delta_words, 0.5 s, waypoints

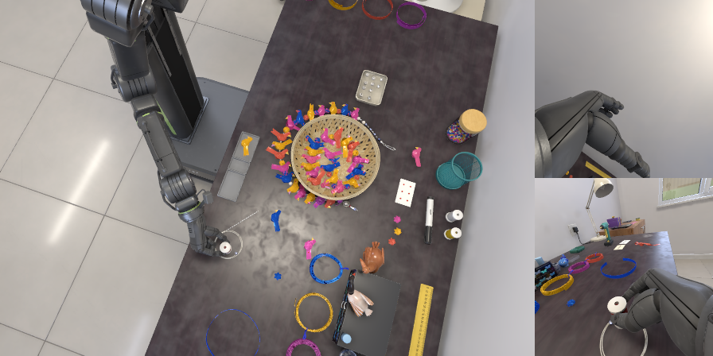R -108 949 88, 72 64 -25, -33 0 -95, 6, tips 13 25 105, 13 50 106, 5 37 57, -8 34 51, -18 34 46. L 178 430 482, 1 -12 -99, -100 -4 -1, 81, tips 13 10 103, 18 -89 104, 3 -89 105, -11 -90 102, -24 -88 86. Camera 1756, 1 96 28, 100 -1 0

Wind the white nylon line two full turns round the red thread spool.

R left 7 down 1 away 10 tipaway 0 close 6t500506499i501495499m500500501r500500500l500500500 L right 0 tipaway 0
